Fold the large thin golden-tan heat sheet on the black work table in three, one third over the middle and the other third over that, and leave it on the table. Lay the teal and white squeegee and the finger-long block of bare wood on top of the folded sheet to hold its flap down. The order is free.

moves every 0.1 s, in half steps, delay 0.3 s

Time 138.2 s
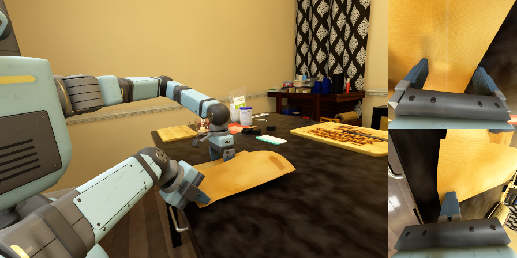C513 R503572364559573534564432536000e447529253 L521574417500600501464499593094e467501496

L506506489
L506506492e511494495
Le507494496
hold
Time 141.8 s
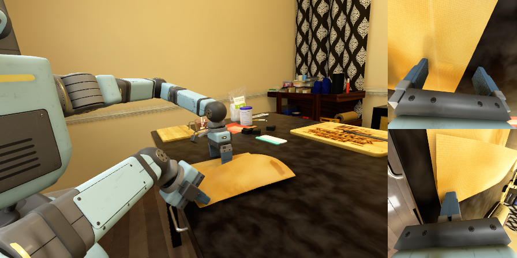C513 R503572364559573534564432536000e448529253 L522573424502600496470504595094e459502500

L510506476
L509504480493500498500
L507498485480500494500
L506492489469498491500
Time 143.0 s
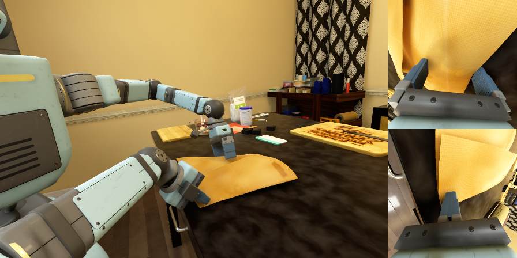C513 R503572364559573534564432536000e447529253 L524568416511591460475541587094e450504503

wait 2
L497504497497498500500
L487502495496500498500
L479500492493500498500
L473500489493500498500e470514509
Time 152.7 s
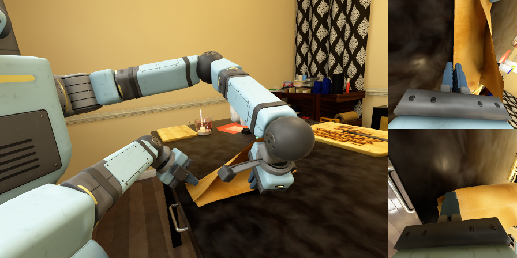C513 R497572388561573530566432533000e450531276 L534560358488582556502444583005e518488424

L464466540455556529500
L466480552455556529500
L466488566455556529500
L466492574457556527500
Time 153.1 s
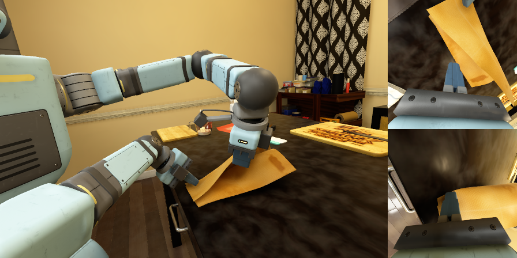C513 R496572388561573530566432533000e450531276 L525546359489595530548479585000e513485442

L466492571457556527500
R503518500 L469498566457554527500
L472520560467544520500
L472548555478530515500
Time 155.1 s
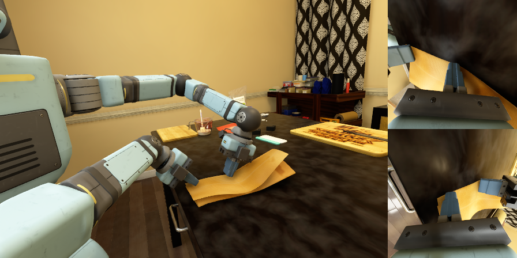C513 R497572388561573530566432533000e450531276 L524572394459591491589542519000e490501478

L576506516
L576504516
L568504513
L554506510
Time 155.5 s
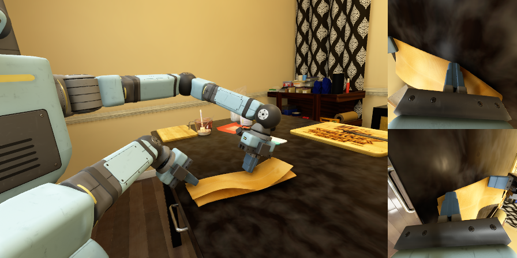C513 R497572388561573530566432533000e450531276 L541572398458590491588543519000e495501473

L531514506e512498483
L511520503
L503520503
L503516503
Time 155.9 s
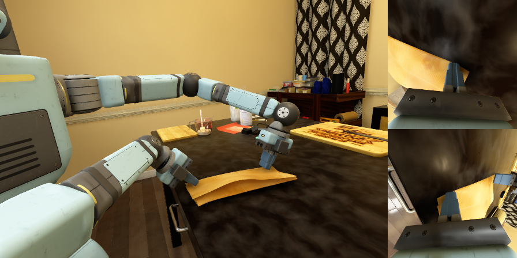C513 R497572388561573530566432533000e450531276 L555572400458590491588543519000e501502466

L503492503
L503470503
L501470501
hold
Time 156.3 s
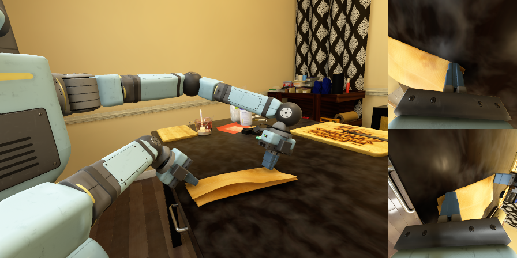C513 R496572387561573530565432533000e450530276 L556573400459591491589542519000e501502465

hold
hold
hold
L505478511500498497513
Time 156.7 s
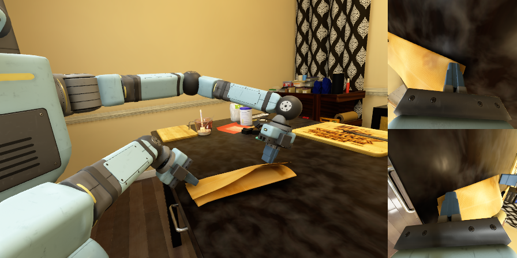C513 R496572388561573530566432533000e450530276 L556568401459591491589542519000e500500466

L512454524503496494535
L517432541504494490500
R503518500 L524426560505492487540e472474532
L535442586505490485532e465478539
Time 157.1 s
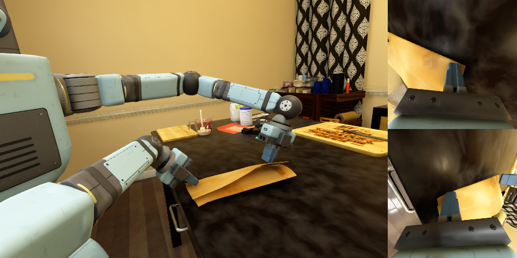C513 R497572388561573530566432533000e450530276 L556566402460591491589541520001e500500467

L546466609506488483538
L549488621506488483500
L551500626506490483500
L552504627507490485500
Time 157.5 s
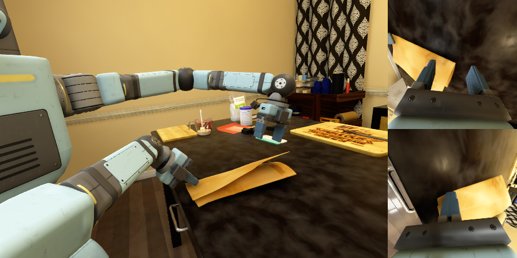C513 R496572387561573530566432533000e450531276 L562551415470595492591531527067e494495474

L551508626507490485500e483496514
L548516617508490482500
L544526607508490482500
L536546587506492486500
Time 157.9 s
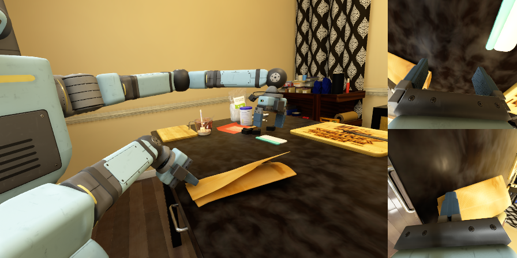C513 R496572388561573530566432533000e450531276 L572549442482598494592519536094e488496481

L531558567506494489500
L523560550504494490500
L515552533503496492500
L508534517
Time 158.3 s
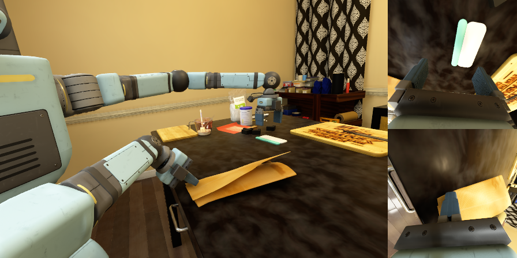C513 R496572388561573530566432533000e450531276 L581554465495600498590506543094e486497482

hold
hold
hold
L509518492
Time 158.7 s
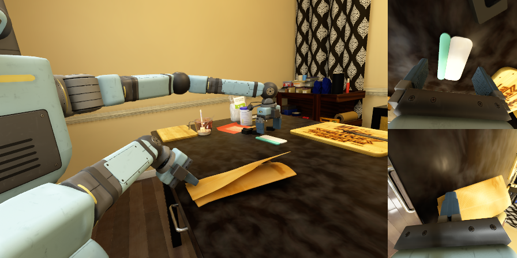C513 R496572388561573530566432533000e450531276 L584564473500600500589500546094e487499482

L513532482499500501497
L512536483
L507534493
L504532499
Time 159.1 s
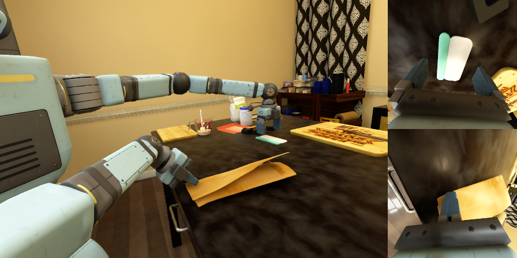C513 R496572388561573530566432533000e450531276 L585565472500600500589500545094e487500481

L503530500
L503518500
hold
L501504501
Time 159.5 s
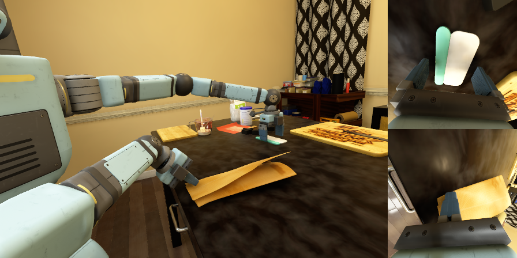C513 R496572388561573530566432533000e450531276 L586572469500600500589500545091e490501478

L501504501501500501464
hold
hold
hold
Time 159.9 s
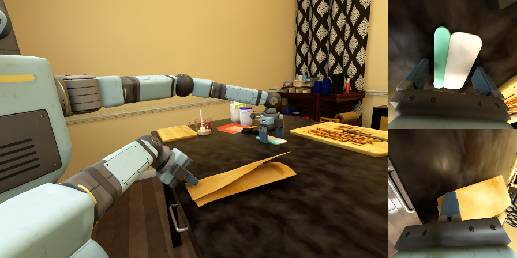C513 R496572388561573530566432533000e450531276 L586574469500600500589500545091e490502478

hold
hold
L503494500
L503474500e494486506
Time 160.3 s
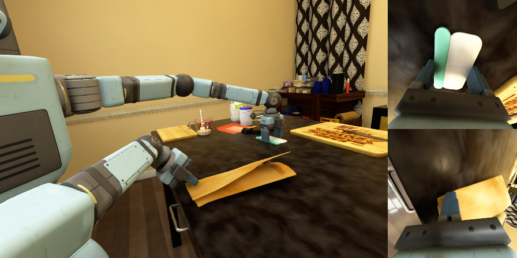C513 R496572388561573530566432533000e450531276 L586574469499600500589500546068e491502478

L501458501e491482508
L501450501e490484510
L501462501
L503484500
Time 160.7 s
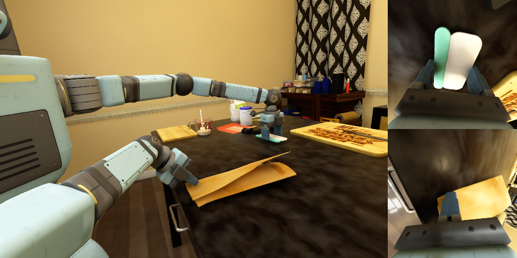C513 R496572388561573530566432533000e450531276 L586569469500600500589500545068e490501478

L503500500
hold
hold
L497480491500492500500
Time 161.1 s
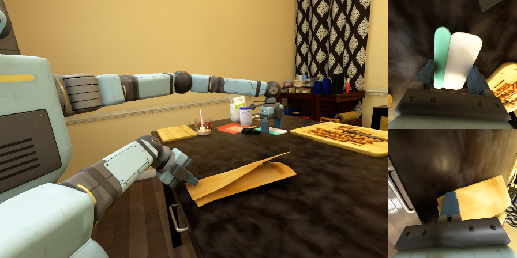C513 R496572388561573530566432533000e450531276 L586562469499600500589500546068e489498480

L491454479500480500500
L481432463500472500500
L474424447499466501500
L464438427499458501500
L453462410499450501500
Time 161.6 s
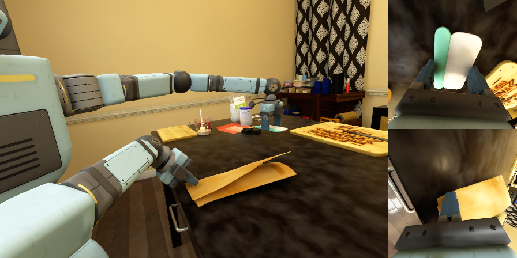C513 R497572388561573530566432533000e450530276 L585557467500600500586500552068e487497481

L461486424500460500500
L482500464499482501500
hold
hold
